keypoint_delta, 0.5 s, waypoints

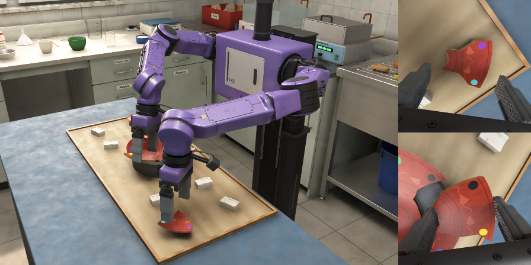R -157 572 1005, -9 98 -20, -37 -22 -90, 81. L -54 593 786, -3 100 -2, -35 -3 -93, 94. Base. Camera 672, 0 44 90, 100 -1 0

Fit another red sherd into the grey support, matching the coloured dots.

R504530509501498494503501506 L497538497499500503501498502 B500500500
